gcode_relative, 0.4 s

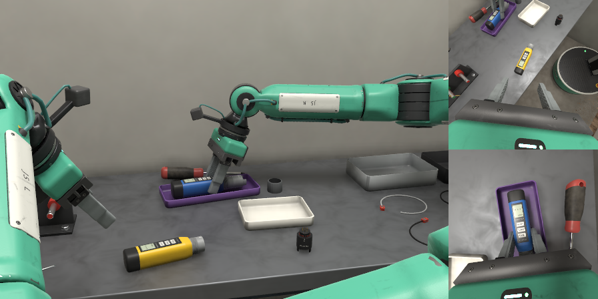R 751 -216 23, 24 33 -91, 80 -60 -1, 34. L 663 177 158, -1 -59 -81, -95 27 -18, 65. Camera 136 578 469, 55 -76 -34, -81 -58 -1

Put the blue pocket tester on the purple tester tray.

T1 G91 G1 X-0.2 Y-0.1 Z-1.0 A0.0 B0.0 C0.0 S47.1
